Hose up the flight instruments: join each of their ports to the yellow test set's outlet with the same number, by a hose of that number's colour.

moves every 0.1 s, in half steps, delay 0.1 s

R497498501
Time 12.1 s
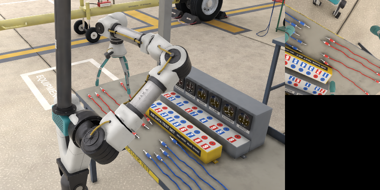C530 R472668571500600500444500583175t500404700i583548700m417548700e528610501

R512508488499500502500t500506500i495497500m505497500
R538520468499502506500t500512500i490494500m510494500
R565536445499504511500t500512500i490494500m510494500
R587544427500506513500t500511500i491495500m509495500
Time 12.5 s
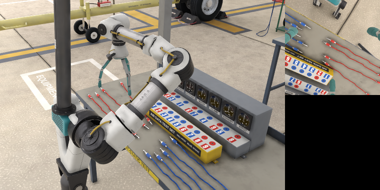C530 R475670568498600500444499583161t500413700i575543700m425543700e531612499

R596550418501506516500t500511500i490495500m510495500e589562388
R600554416499506515500t500511500i490495500m510495500
R600554416499506515500t500511500i491495500m509495500
R599554417499506515500t500511500i491494500m509494500
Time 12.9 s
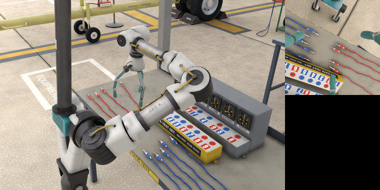C530 R493680553488599501448493585130t500429700i562536700m438536700e548624476

R601554418499506515500t500511500i491494500m509494500
R601554418496506516500t500511500i490494500m510494500e541578373
R595552422497506514500t500511500i490494500m510494500
R587548427497506514500t500511500i490494500m510494500
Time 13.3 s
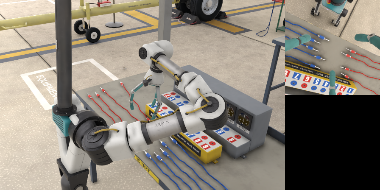C530 R509689539478598501452488587102t500444700i550529700m450529700e556637456

R563536444t500511500i490494500m510494500
R536520469t500512500i490494500m510494500
Rt500512500i490494500m510494500
Rt500512500i489494500m511494500
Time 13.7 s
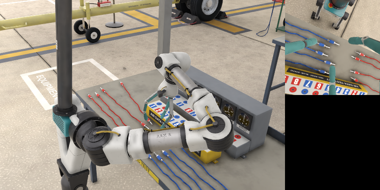C530 R517693532474597501454487588076t500457700i539522700m461522700e557644446

Rt500512500i489494500m511494500
R497498501t500513500i489494500m511494500
Rt500513500i489494500m511494500
Rt500506500i490494500m510494500
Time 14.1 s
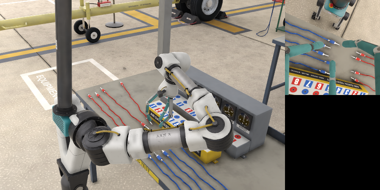C530 R517694532475597501454487588044t500473700i526515700m474515700e557644446

R496496500t500505500i495497500m505497500
Rt500503499i498499499m502499499
R495496502t500508498i494496498m506496498
Rt500501500i499499500m501499500
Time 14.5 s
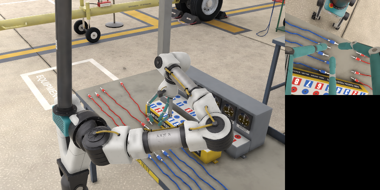C530 R517693532475597501454487588028t500481699i518510699m482510699e557644446

Rt500498501
hold
Ri501501500
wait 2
R497500501e499498493
Re497490492
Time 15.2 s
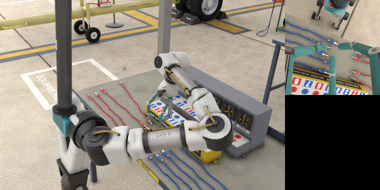C530 R517693532475597501454487588027t500480700i517510699m483509700e557644446

Re496486489
Re496484489
Re495480487
Re495476487
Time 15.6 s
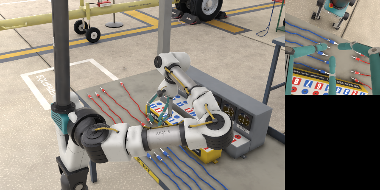C530 R517693532475597501454487588027t500480700i517510699m483509700e557641445

R496500500500500500500e495474487
Re495474487
Re495474487
Re496476489
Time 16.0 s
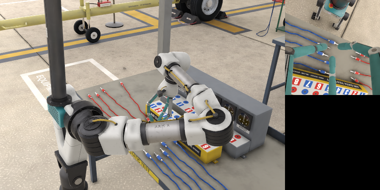C530 R517693532474597501454487588027t500480700i517510699m483510700e556636444

R497498501e496476489
Re497478492
Re497478492
R498496499e498484490
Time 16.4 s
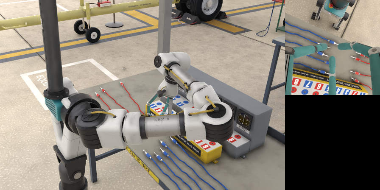C530 R517693532474597501454487588027t500480700i517510699m483510700e555632443

Re498488490
R497496501
hold
hold
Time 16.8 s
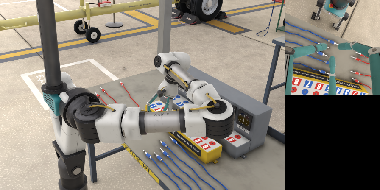C530 R517693532474597501454487588027t500480700i517510699m483510700e555629443

hold
B500501500
B502506500
B505515500
B508527500
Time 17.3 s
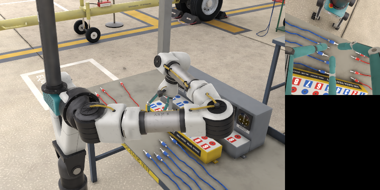C530 R517693533474597501454487588027t500480700i517510699m483510700e555629444

B511537500
B514546500
B516553500
B518559500
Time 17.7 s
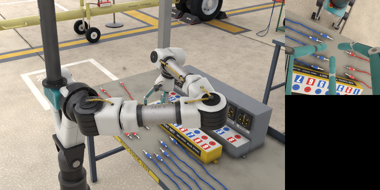C530 R513693547474597501454487588027t500480700i517510699m483509700e550629460

B519562500
B520564500
B520565500
B520564500
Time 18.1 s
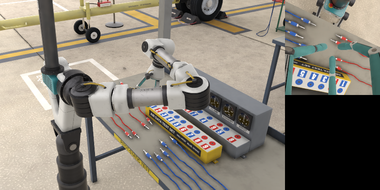C530 R504693574474597501454487588027t500480700i517510699m483509700e542629486

B518561501
B517556501
B515550500
B513542500
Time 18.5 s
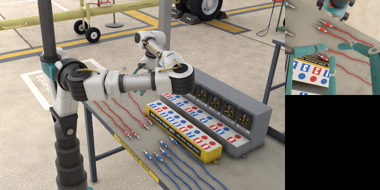C530 R496693600474597500454487588027t500480700i517510699m483510700e534629510

B510533500
B507523500
B504512500
hold
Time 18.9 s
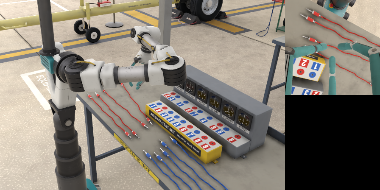C530 R491693615475597500454488588027t500480700i517510699m483510700e529629524

hold
hold
hold
hold
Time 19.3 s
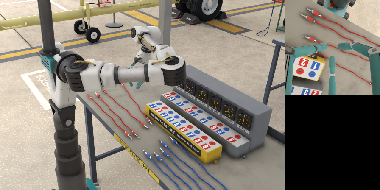C530 R492693615474597501454487588027t500480700i517510699m483509700e529629525

hold
hold
hold
hold
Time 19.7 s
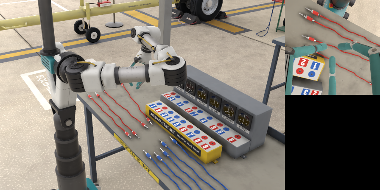C530 R491693615474597501454487588027t500480700i517510699m483509700e529629526

hold
R512510466505512503500
R530524430510522507500
R551538389516536512500
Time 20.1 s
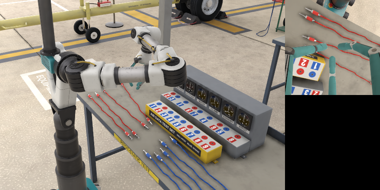C530 R492694614474596503457486589027t500480700i517510699m483510700e529629524

R560546365519542516500
R565552356520546519500
R567554352519546521500
R566554354517546524500
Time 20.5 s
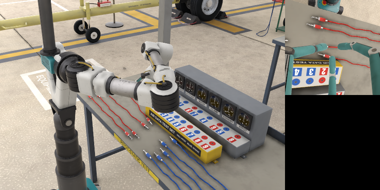C530 R502702593467592520480473594027t500480700i517510699m483510700e520638492

R566554354516546526500
R566554354517544529500
R567554352517544529500
R566558354514542529500e400500423
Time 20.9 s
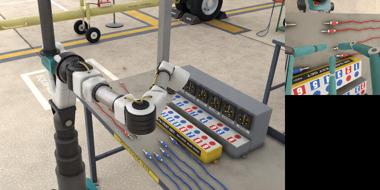C530 R513710570461584539510462592027t500480700i517510699m483510700e498642465

R561562358514540529500e426502447
R558572370513536529500e453504468
R552580381513532529500e480502486
R543592394510526525500e505504503
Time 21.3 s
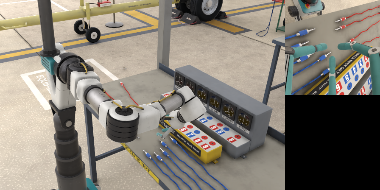C530 R523721548458572555537458583027t500480700i517510699m483510700e484643455

R536600409509522522500e526508515
R528598425506518519500e537512525
R521586439504514515500
R512556461
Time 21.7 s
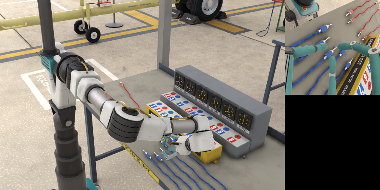C530 R529736533456563565552459575027t500480700i517510699m483509700e486644456

R504528482
R500506496500502500500
hold
hold
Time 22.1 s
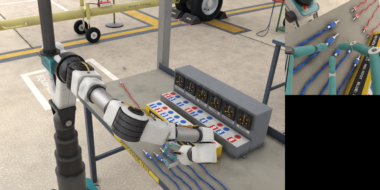C530 R531742530456561566555460573027t500480700i517510699m483509700e489645458

hold
R481506520498484499500
R466518537498470499500
R459528547498464499500
R463532542498470499500
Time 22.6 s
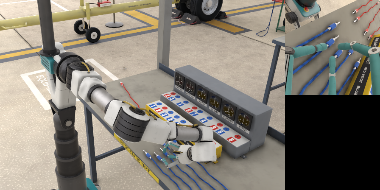C530 R528743532453562563550460577027t500480700i517510699m483509700e491645460

R472532529500482500500
R480530517
R489522508
hold
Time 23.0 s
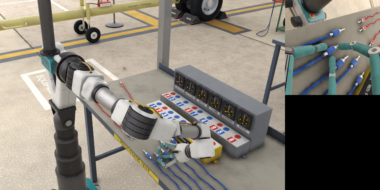C530 R523749537445562556540461583027t500480700i517510699m483509700e497647464

hold
hold
Rm500501500
R497498501
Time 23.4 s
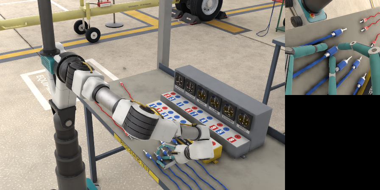C530 R523750537444562556540461583027t500480700i517510699m483510700e498648465

hold
R496498503
Rt500500499
hold
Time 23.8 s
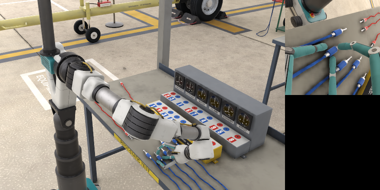C530 R523750537444562556540461583027t500480700i517510699m483510700e498648465

hold
Rm499500500
R496498500t500500501
Rt500501501i498499500m502498500
